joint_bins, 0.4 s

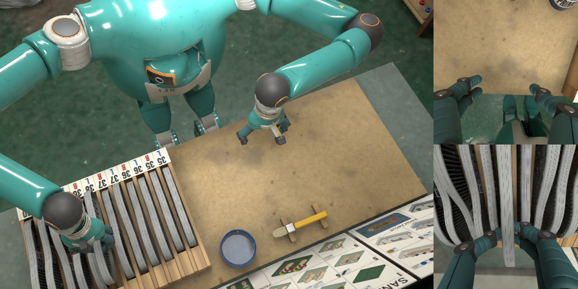R joints 106 85 -91 105 95 -76 -47, 497 -351 165, 15 -7 -99, 3 100 -7, 5, tips 0 -11 144, 12 11 145, -12 11 145. L joints 91 60 -56 119 -82 100 -11, 390 139 185, -1 0 -100, -1 -100 0, 81, tips 0 50 145, 12 -48 147, -12 -48 147. Torso joints 460. Base. Camera 727 -110 1118, -35 13 -93, 38 92 -2

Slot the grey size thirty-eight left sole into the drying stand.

114 125 125 131 117 142 134 0 128 128 128 128 128 128 128 128 128 128 128 128 128 128 128 128 165 128 128 128 128 128 128 128 128 128 128 128 128 128
